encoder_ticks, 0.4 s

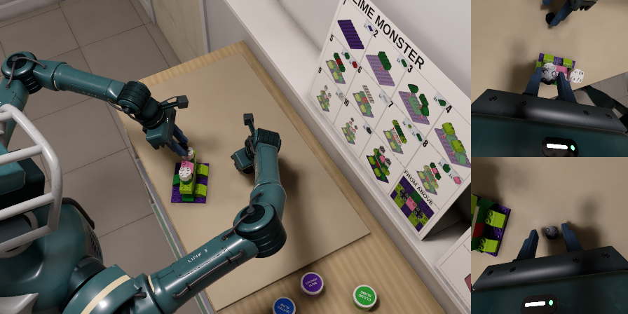R joints 99 22 -122 68 -53 47 -41, 595 -79 53, 13 40 -91, 95 -32 0, 47. L joints 93 35 -89 107 -95 68 21, 478 42 146, 25 -34 -91, -79 -61 1, 31. Torso joints 388. Base. Camera 2 -597 1242, 41 38 -83, 65 -76 -4
3174,2298,665,2824,1449,2587,1577,47,3103,2447,1032,3266,963,2822,2287,31,388,0,0,2048

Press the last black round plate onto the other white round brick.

3133,2288,667,2794,1445,2571,1549,47,3095,2420,1010,3241,940,2803,2298,18,392,0,0,2048
